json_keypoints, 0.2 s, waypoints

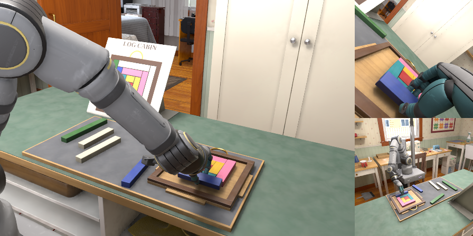R 431 -242 48, 32 1 -95, 95 -2 32, 20, tips 13 22 105, 18 53 106, 4 55 105. Base. Camera -163 -468 466, 82 41 -39, 45 -89 4
{"arm": {"points": [393.2, -244.0, 162.3, 412.3, -242.1, 42.2, 450.0, -242.9, 54.7], "thumb": [12.7, 22.0, 104.8], "index": [18.4, 53.4, 106.3], "middle": [3.9, 55.2, 105.1]}, "base": [0.0, 0.0, 0.000]}

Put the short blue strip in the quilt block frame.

{"arm": {"points": [397.2, -243.9, 156.2, 423.4, -242.3, 38.4, 447.0, -242.9, 46.3], "thumb": [13.8, 31.1, 102.6], "index": [17.8, 45.7, 104.1], "middle": [3.9, 53.7, 104.7]}, "base": [0.1, 0.0, 0.000]}
